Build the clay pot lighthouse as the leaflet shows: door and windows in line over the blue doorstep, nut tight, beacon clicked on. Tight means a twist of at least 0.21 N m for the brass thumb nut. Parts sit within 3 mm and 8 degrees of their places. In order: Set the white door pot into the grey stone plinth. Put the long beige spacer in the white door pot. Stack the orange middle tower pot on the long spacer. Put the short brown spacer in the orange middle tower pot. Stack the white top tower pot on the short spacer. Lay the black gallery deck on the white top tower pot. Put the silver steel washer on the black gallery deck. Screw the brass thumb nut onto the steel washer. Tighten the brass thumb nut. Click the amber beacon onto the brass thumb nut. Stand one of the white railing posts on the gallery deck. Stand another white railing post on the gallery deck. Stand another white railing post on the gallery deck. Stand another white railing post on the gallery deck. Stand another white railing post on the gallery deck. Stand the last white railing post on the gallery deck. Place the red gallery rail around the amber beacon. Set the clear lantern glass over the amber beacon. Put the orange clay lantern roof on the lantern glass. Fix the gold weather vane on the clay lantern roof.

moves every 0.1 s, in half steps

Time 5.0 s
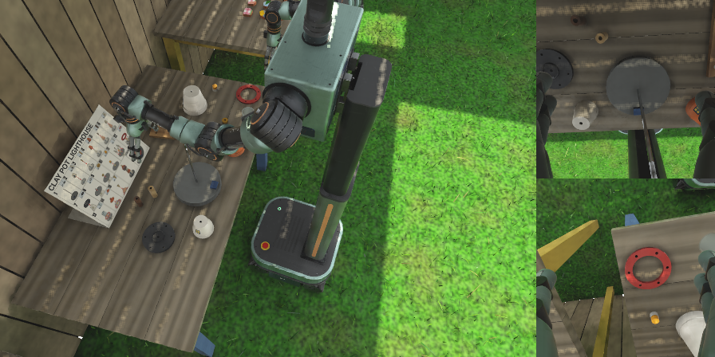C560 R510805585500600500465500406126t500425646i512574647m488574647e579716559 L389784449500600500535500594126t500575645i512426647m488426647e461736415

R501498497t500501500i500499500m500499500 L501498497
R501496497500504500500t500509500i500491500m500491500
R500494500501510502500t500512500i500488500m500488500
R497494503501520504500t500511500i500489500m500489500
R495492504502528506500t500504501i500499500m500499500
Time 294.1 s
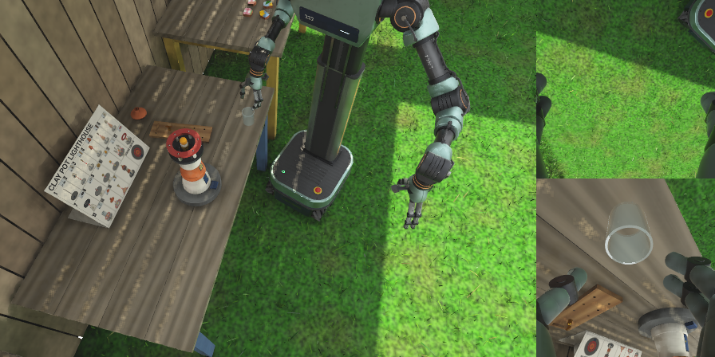C560 R481831541476595479566500425072t500455646i512544647m488544647e530746618 L615779383499600500498500600126t500579643i512422644m488422644e652734452

R519526510497504503500
R506516504
R501506502498502501500
hold
hold
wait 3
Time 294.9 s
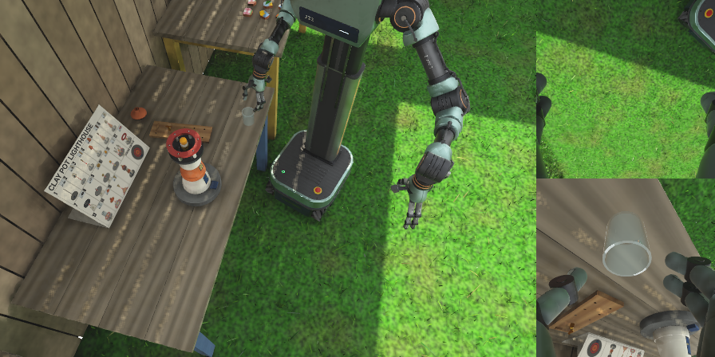C560 R483835542474594478564500423072t500455646i512544647m488544647e535746617 L615779383499600500498500600126t500579643i512422644m488422644e652734452

R500500500
hold
hold
R498502501
R495516498
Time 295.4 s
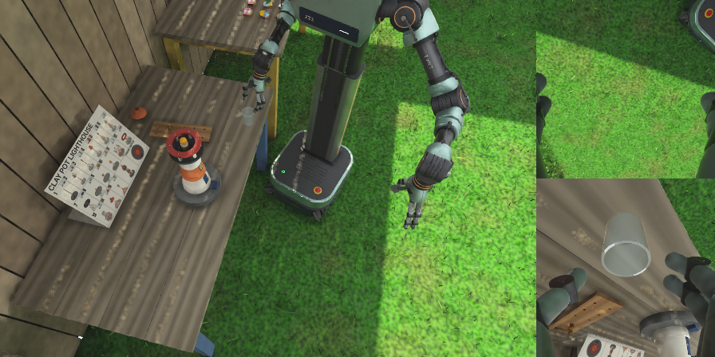C560 R483835542474594478564500423072t500455646i512544647m488544647e535746617 L615779383499600500498500600126t500579643i512422644m488422644e652734452

R491534493
R488546491
R486550490
R487540492
R492524496
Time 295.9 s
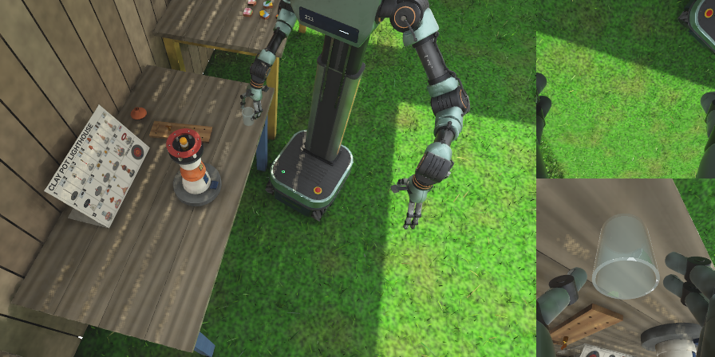C560 R480847539474594478564500423072t500455646i512544647m488544647e532751611 L615779382499600500498500600126t500579643i512422644m488422644e652734452

R498510501
hold
hold
Rt500504500i500496500m500496500
R499500503t500505500i500495500m500495500
Ri500495500
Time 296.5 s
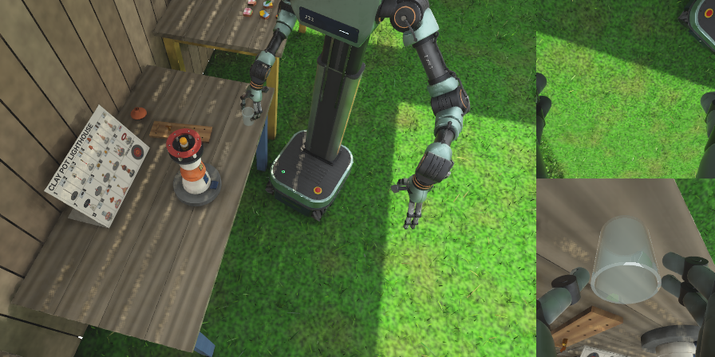C560 R480848539474594478564500423065t500458646i512540647m488540647e531752610 L615779383499600500498500600126t500579643i512422644m488422644e652734452

Rt500505500i500495500m500495500
Rt500505500i500495500m500495500
Rt500505500i500495500m500495500
Rt500505500i500495500m500495500
Rt500500499i500495500m500495500
Rt500503500i500498500m500498500
